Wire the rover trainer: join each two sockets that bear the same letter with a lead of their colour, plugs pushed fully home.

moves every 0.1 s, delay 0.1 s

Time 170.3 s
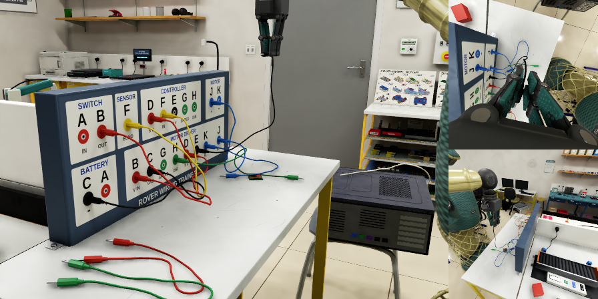C515 R533503547500600501579500438011e639447595

R470521459500537501500e460481480
R469523457500537501500e457481477
R468522457500536501500e456482474
R467522459499535501500e456485472
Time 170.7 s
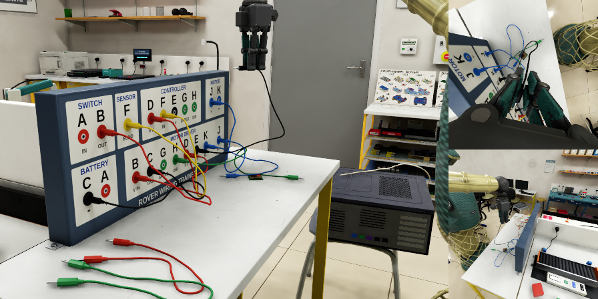C515 R520513529500600501534501406011e620439585

R467522459499535501500e455486469
R466521460499534501500e456487467
R466520462500532501500e457490466
R468521469500527501500e461495470
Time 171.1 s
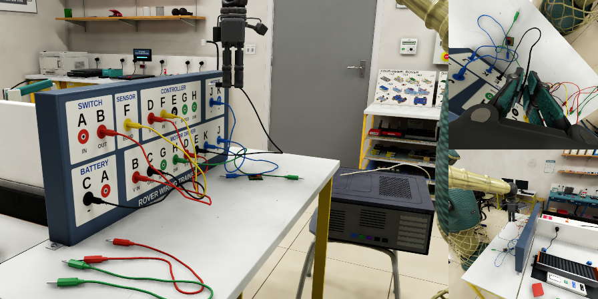C515 R505522511500600500483500402011e601433570

R472521478499521501500e468500477
R476520491499513501500e475506486
R480520501500506501500
R484518505
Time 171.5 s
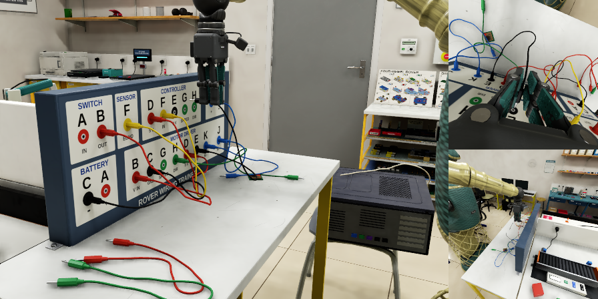C515 R493531504500600500457500410011e589435563

R488515505
R492510504
R496506502
R498502501
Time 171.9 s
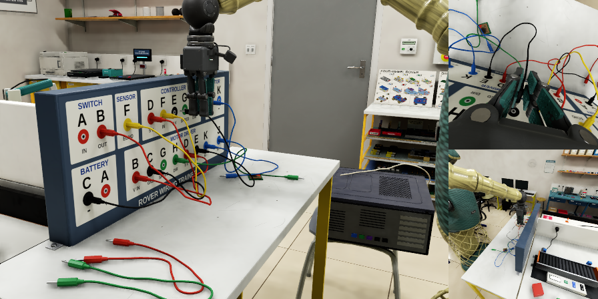C515 R489537506499600500456500410011e586437562

hold
hold
hold
R498499500
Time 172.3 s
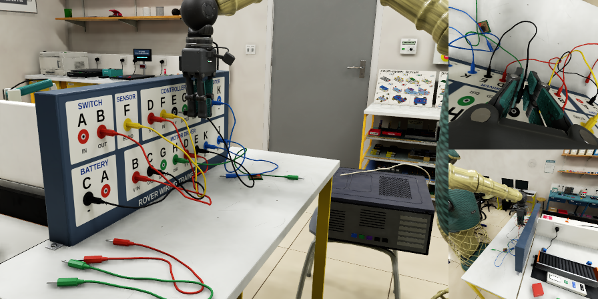C515 R488537506499600500456500410011e585437562

R496500501
R493500503
R491500504e496507502
R492499503e496506502
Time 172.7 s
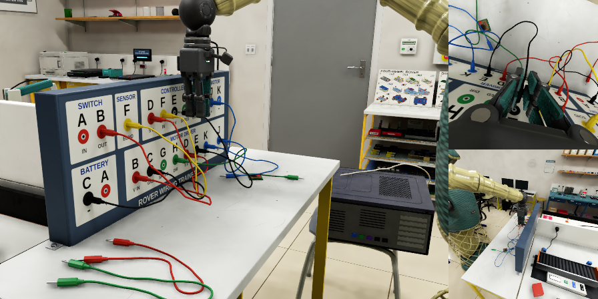C515 R486537507499600500456500410011e584439562

R495500503e497503500
Re499500499
hold
hold
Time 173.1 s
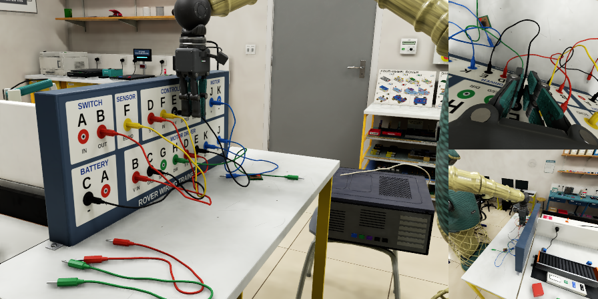C515 R485537508500600500456500410011e583440562

R495500502
R492500504
R487500507
R485500509500501501500
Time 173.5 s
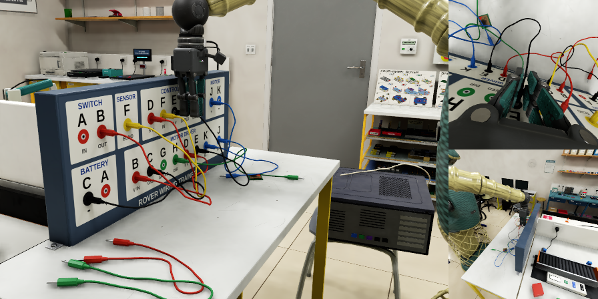C515 R483537509500600500457500410011e582440562

R484500510
R482500511
R486500509
hold
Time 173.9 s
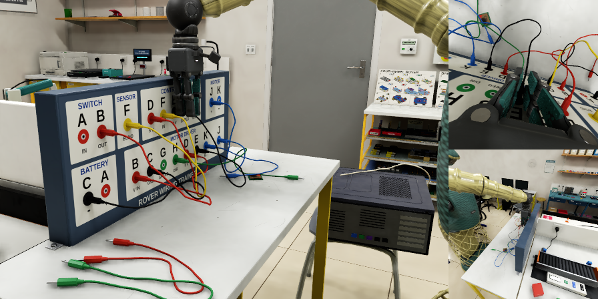C515 R481537510502600498456499410012e580442561

R492499506
R495499503
R499499501e505497502
R503499498501500502512
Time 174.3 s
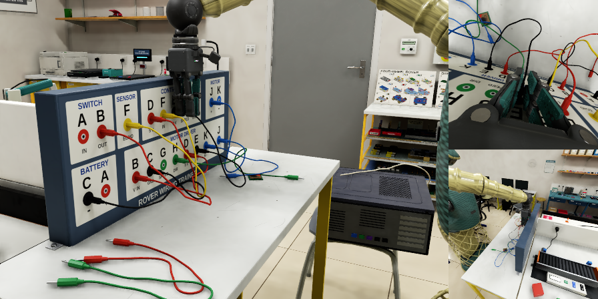C515 R481537510501600499456499410011e581441561

hold
R503499498
hold
hold
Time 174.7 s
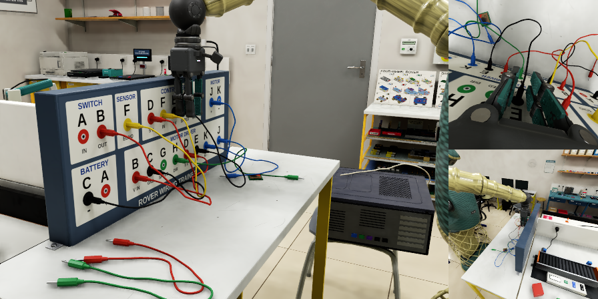C515 R482537509500600499456499410023e582441562

hold
R502495499
R506489497
R512483494
R517481493500497500500
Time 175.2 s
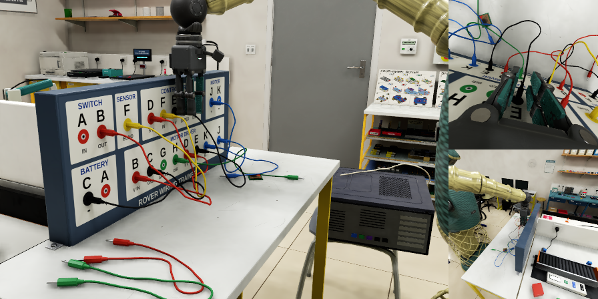C515 R483534509500600499456499410023e585438562

R522483498500490500500e519493511
R526489505500482500500e522500519
R528495513500474500500e524506524
R529498517500467500500e526511528
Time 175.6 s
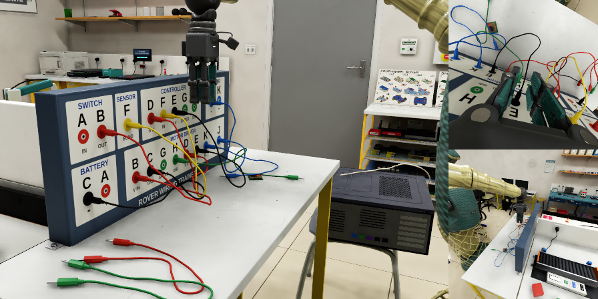C515 R493528509499600500474499403023e594437569

R529500519500463500500e526515530
R527501520501462500500e525516528
R525502520500461499500e524517526
R524502520500461499500e523518524
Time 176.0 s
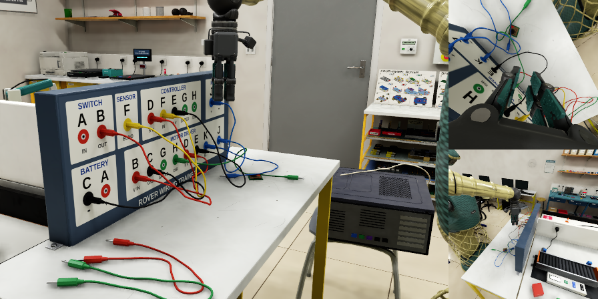C515 R506528517499600500530500405023e606444581

R521501519500462500500e523517521
R521501518501462500500e522517520
R520502516501462500500e520517518
R518502515500462499500e519516516
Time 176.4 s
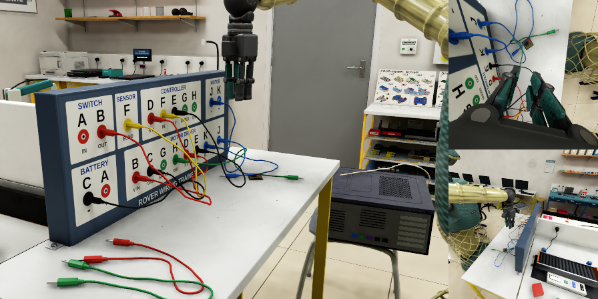C515 R515529526499600500577501437023e616451591

R517502514500461499500e518515514
R517501513500461500500e518514513
R517501511500462500500e517514512
R517501509501462500500e516514511
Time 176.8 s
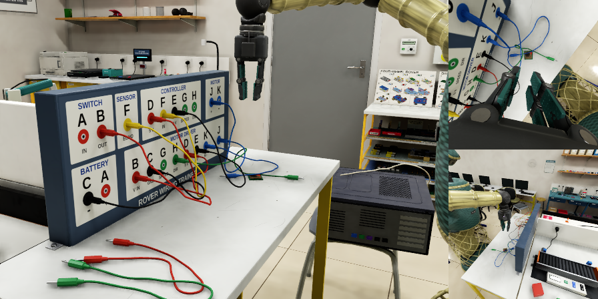C515 R523530532499600500599501490023e624458597

R517501507501462500500e516513510
R517502506500461499514e515513509
R518501504500462499500e515513509
R518502503500462499500e514512508
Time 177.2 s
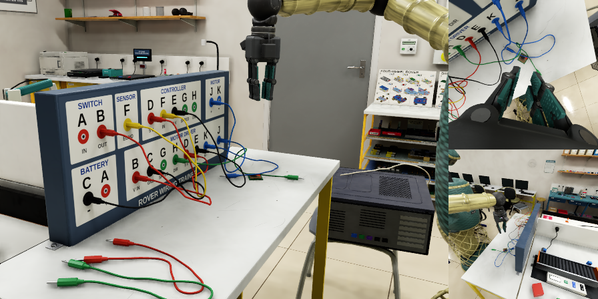C515 R530530535499600500589501546030e631463601

R519501502500462500500e517511508
R519502501500463500500e516510507
R519504500500467500500e515510506
R516509499500473499500e510511505
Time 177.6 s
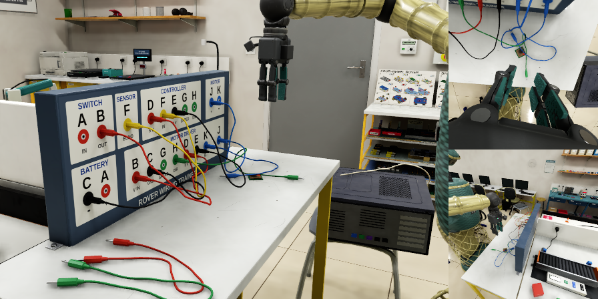C515 R539531536499600500551500586037e638468604

R511521499500481499500
R506532500500489500500
R503543500500495500500
R501548499e493520504
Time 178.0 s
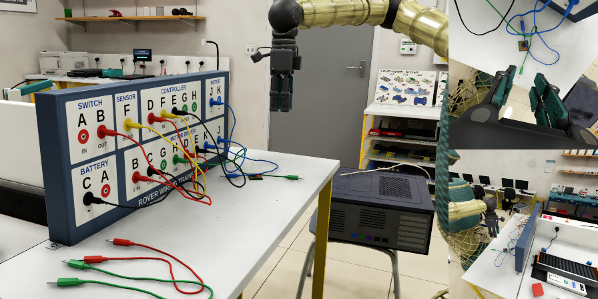C515 R543542536499600500528500596037e639474606

R500551499e491522504
R500551500e491521503
R500548499e492519503
R500544499e492518502
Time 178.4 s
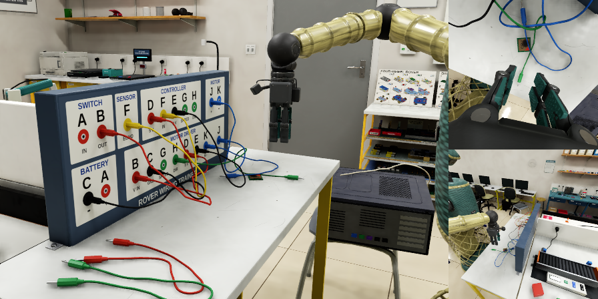C515 R543564536500600500527500596037e635483608

R500536499e494515502
R500529500e493512500
R500518500e497509501
R500509499e498505500
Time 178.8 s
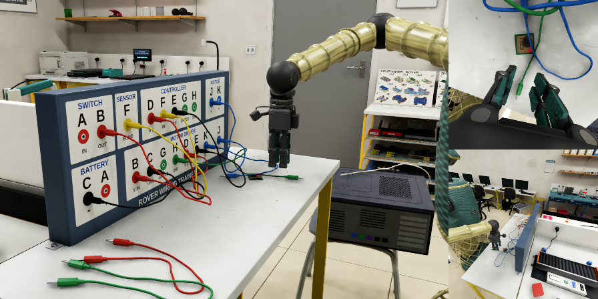C515 R543579536500600500527500596037e632489608

R500503499
hold
hold
R502501499500500500483
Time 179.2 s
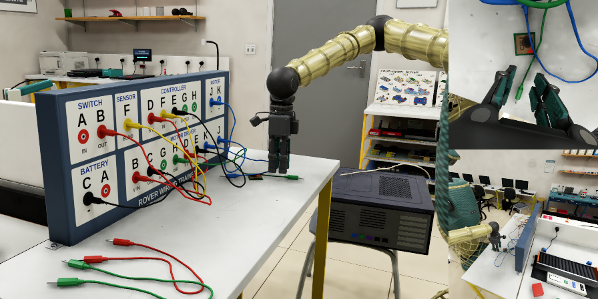C515 R543581536500600500527500596037e632489608

R504504499
R506508499
R507511499
R505511499
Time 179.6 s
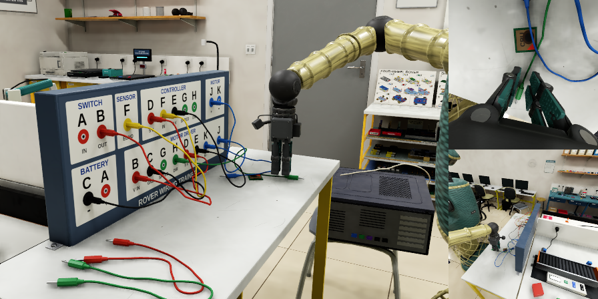C515 R546584536500600500527500596020e633490609

R503509499
R501506499
R500503499500500500479
hold
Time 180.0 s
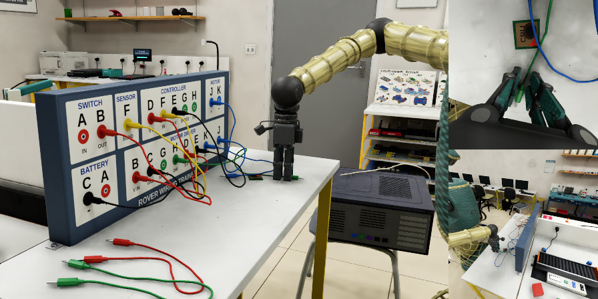C515 R546587535500600500527500596017e633491609

hold
hold
hold
R500496500
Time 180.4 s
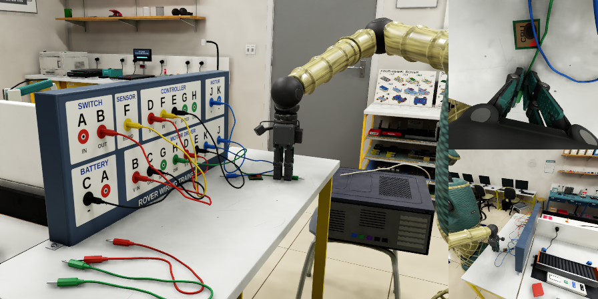C515 R546587535500600500527500596011e633491609

R500490500
R500478499500501500500e507493501
R501467498500503500500e508490500
R504460496500509500500e511485500
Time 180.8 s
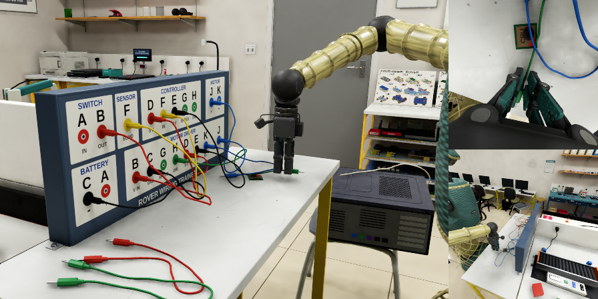C515 R546578535499600500529500596011e635488609

R507456494500516500500e512482499
R512457491501524499500e510482498
R515458488500531499500
R518457486500536500500
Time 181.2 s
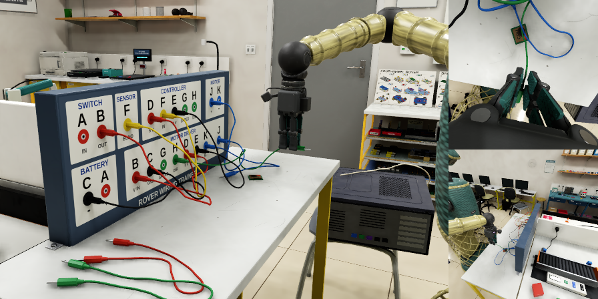C515 R551560532499600500560500580011e641480608

R521456485500537499500e514479497
R522456483500538499500e513479496
R522456481500538499500e512477495
R521457480500538499500e511475494
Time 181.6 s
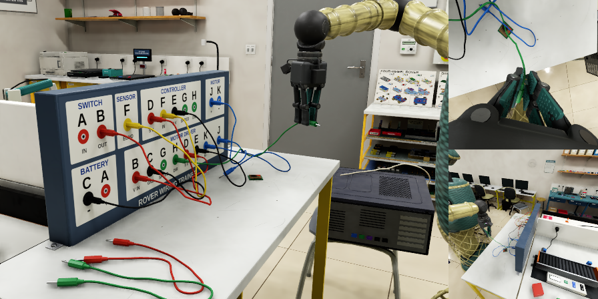C515 R561541525499600501593501536011e647471606

R520458479500539500500e510473492
R515464481500538500500e506475492
R508471485500538499500e501476491
R497480490499538499500e496479491
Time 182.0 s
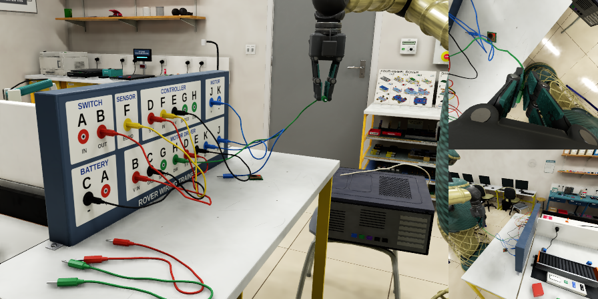C515 R567525517499600501598501479011e650460603

R487487494499538500500e492482491
R478496499500537500500e485484492
R470503502500537500500e480486492
R463507504500538500500e475487491
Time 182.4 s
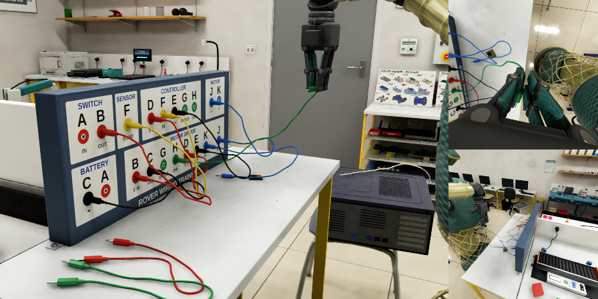C515 R559522516500600500571500430011e644452599

R459509505500538501500e473488489
R458510504500537501500e471489488
R457510504500537501500e469489487
R455510504501537501500e467489486
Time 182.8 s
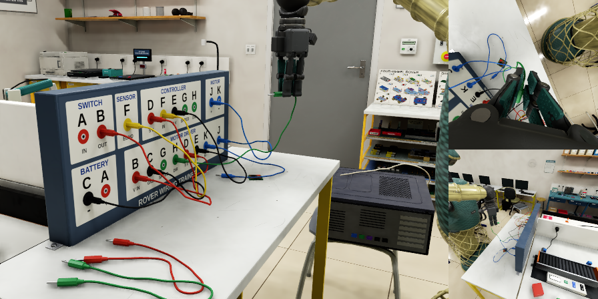C515 R540526519500600499522499402011e631447594

R454511504501537501500e466490484
R455510503500534501500e467491484
R457509504500530501500e470493485
R461509507500523501500e473498487
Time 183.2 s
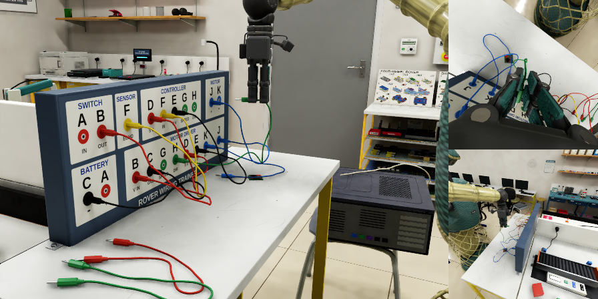C515 R521531520500600500471500404011e616443586

R462510509500516501500e475503490
R465510512500509501500e478506493
R469510513e480508495
R475508512e485508497
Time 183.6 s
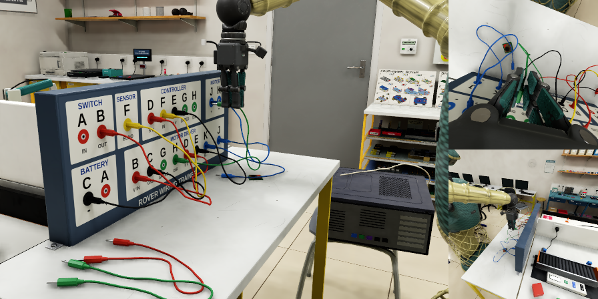C515 R506535525500600499456499410011e606446583

R481506509501500501500e488506498
R488504506e493504499
R493502503
hold
